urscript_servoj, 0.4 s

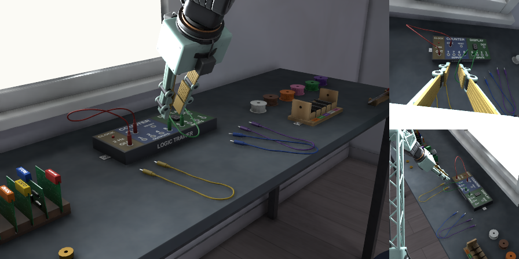R joints 26 51 100 -59 41 -57, 691 -533 156, -18 -54 -83, -98 19 9, 30. Torso joints 223. Camera 1311 154 466, -66 -65 -37, -70 71 -1
servoj([0.4535, 0.8930, 1.7411, -1.0303, 0.7110, -0.9879])
rq_move(212)
set_torso([0.223])

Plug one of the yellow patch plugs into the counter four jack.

servoj([0.3115, 1.0012, 1.8332, -1.5781, 0.8652, -0.4591])
